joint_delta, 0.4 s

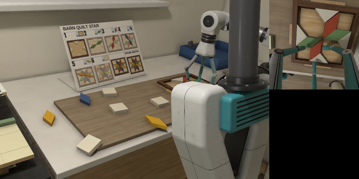R joints 117 78 -96 93 -86 96 -55, 541 -452 841, 3 3 -100, -36 -93 -4, 67, tips 0 -41 200, 34 20 200, -34 20 200. Torso joints 178. Base. Camera -221 446 1316, 74 -53 -41, -56 -83 7

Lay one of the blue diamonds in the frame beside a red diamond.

R505491525625521526579503t500499500i502501500m499501500 B500500500
